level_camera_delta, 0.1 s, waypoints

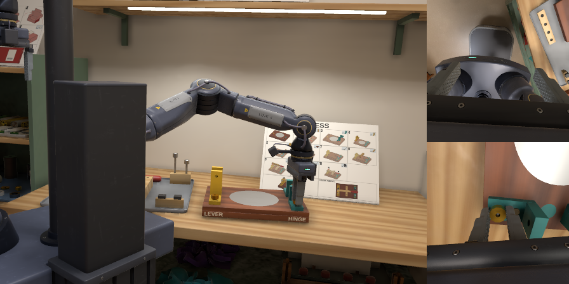R 270 368 1149, -1 100 -1, -13 0 99, 23. L -529 32 1021, 0 100 0, 61 0 79, 110. Base. Camera 436, 1 17 98, 100 -4 0

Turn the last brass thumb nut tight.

R500500500500498500507 L500500500500500500500 B500500500
